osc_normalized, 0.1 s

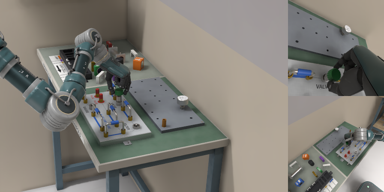R 541 -110 64, 0 -1 -100, 92 -40 0, 17, tips 15 25 124, 15 69 126, 7 45 63, -10 43 56, -22 42 51. Base. Camera 8 -1581 840, 35 82 -45, 92 -38 2

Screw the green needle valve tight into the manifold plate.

[-0.003, -0.003, 0.004, 0.002, 0.016, 0.308, 0.52, -0.003, -0.015, 0.000, -0.004, 0.010, 0.000, 0.000, -0.007, 0.031, 0.001, -0.014, 0.020, 0.003, -0.009, 0.010, 0.000, 0.000, 0.000]
